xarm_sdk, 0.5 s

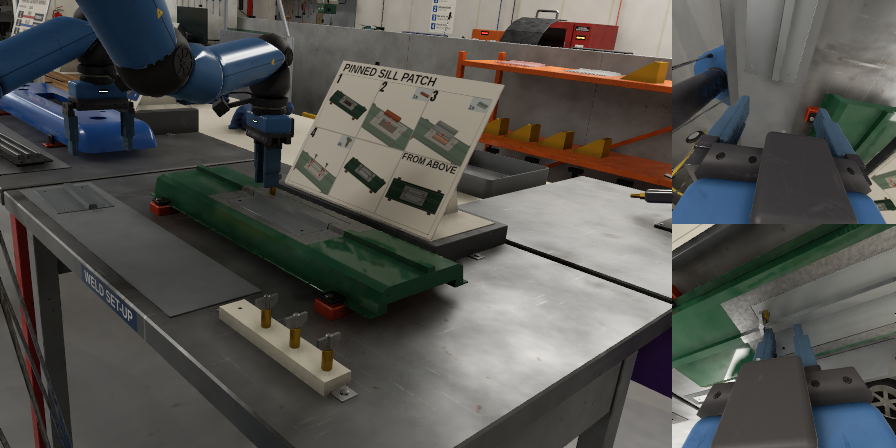R 553 31 99, 0 -1 -100, -17 -99 1, 27. L 336 279 127, 0 0 -100, 100 2 0, 94. Base. Camera -79 -892 399, 62 71 -32, 76 -64 7
right.set_servo_cartesian([553.0, 30.7, 98.7, 179.7, -0.2, -9.5])
right.set_gripper_position(247)
left.set_servo_cartesian([336.5, 278.5, 127.0, 179.9, -0.2, 91.0])
left.set_gripper_position(849)
base.move(0.0, 0.0, 0.0)

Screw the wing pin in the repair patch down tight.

right.set_servo_cartesian([581.8, 47.6, 98.1, 180.1, 0.2, 15.2])
right.set_gripper_position(251)
left.set_servo_cartesian([336.9, 279.0, 126.6, 180.0, -0.1, 91.0])
base.move(-0.2, 0.1, 0.0)
